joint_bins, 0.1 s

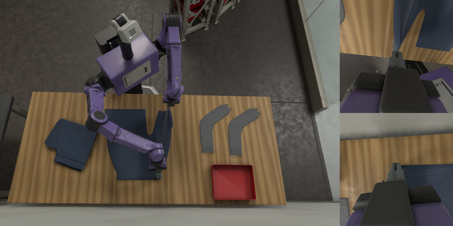R joints 122 24 43 78 -69 -67 97, 692 -244 934, 49 -26 -83, -48 -88 -1, 4. L joints 169 0 31 111 20 -71 13, 393 49 1016, -6 -9 -99, -58 -80 11, 4. Torso joints 670. Base. Camera 763 -280 2274, -24 22 -94, 60 80 4

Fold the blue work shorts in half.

132 131 127 131 131 124 130 7 127 134 138 128 124 127 141 0 128 128 128 128
